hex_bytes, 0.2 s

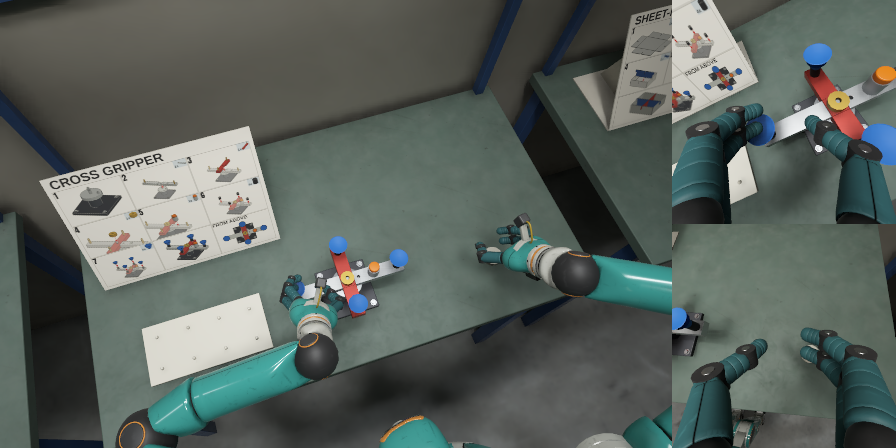R 332 938 387, -26 78 56, 91 0 42, 36, tips 0 -27 146, 12 26 146, -12 26 147. L -42 969 297, -7 71 70, 97 22 -12, 46, tips 0 32 145, 12 -31 147, -12 -32 147. Base. Camera 1108, 1 91 41, 100 -1 0

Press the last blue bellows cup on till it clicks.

800800800800800800B5B8008008008008008008008008007CC812845800800800A2E800800800800800800800800800800800800
